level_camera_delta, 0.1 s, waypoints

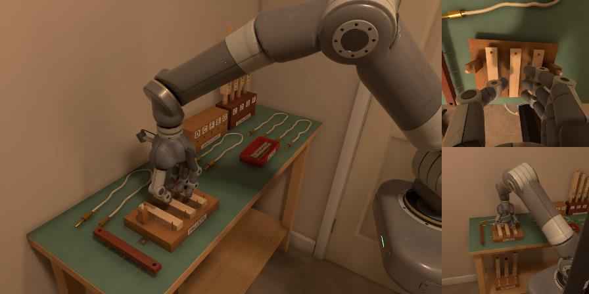R -96 537 696, 2 100 6, 54 -6 84, 28, tips 0 -27 175, 30 24 178, 0 24 178, -30 24 178. Camera 626, 3 50 87, 100 -5 0

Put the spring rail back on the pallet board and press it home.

R459458435499499500501t500499500i500502500m500502500r500502500
